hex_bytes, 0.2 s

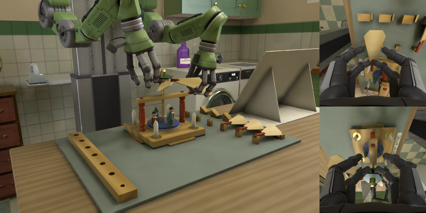R -39 119 767, 22 96 14, -54 0 84, 47, tips 18 -31 146, 18 32 147, -18 15 147, -18 -14 147. L 138 187 936, -18 98 8, 54 16 -83, 40, tips 18 28 146, 18 -28 147, -18 -10 145, -18 9 145. Base. Camera 309, 0 25 97, 100 1 0

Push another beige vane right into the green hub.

8017FC808800800800A0D8008008008008008008008008008008008006BF91E6517F98187E8AF7800800800800800800800800800800800800800800800
